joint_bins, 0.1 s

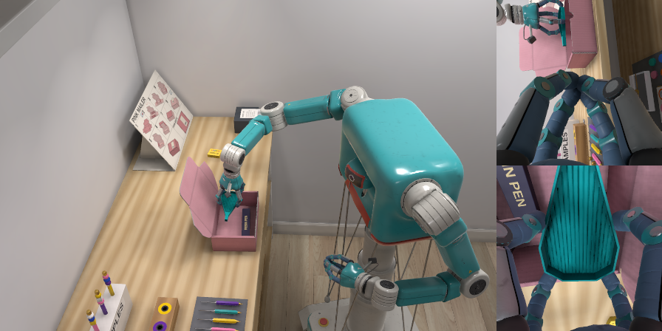R joints 62 39 -56 86 63 -94 115, 526 -208 947, 11 -9 -99, 47 -88 13, 73, tips 0 -44 123, 44 0 123, 0 42 123, -42 0 123. L joints -32 8 5 136 84 -69 -20, 263 175 963, 52 -83 -19, -71 -29 -64, 0, tips 0 5 123, 9 0 124, 0 -6 123, -9 0 123. Torso joints 515. Base. Camera 620 1110 2196, -10 -76 -64, -98 17 -5

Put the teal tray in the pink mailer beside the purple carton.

125 126 126 124 125 133 127 117 128 128 128 128 128 128 128 128 128 128 128 128 128 128 128 128 128 128 128 0 128 128 128 128 128 128 128 128 128 128 128 128 128 128 128 128
